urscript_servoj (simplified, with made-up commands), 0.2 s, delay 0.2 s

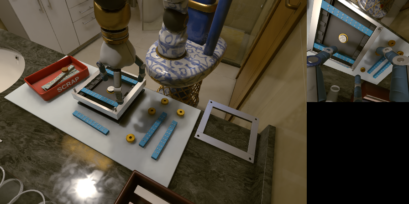R joints -8 17 8 94 -3 69 -84, 493 118 119, 0 0 -100, -20 98 0, 105, tips 0 -63 147, 51 29 147, -52 30 147. Torso joints 400. Camera 722 414 481, -51 -39 -77, -65 76 4
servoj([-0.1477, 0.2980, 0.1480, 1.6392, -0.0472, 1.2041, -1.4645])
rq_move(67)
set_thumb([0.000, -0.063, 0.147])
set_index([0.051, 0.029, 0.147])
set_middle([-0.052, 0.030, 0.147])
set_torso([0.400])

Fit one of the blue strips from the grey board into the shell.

servoj([-0.2284, 0.3458, 0.1779, 1.5770, -0.0631, 1.2194, -1.3539])
rq_move(122)
set_thumb([0.000, -0.051, 0.147])
set_index([0.035, 0.020, 0.147])
set_middle([-0.036, 0.020, 0.147])
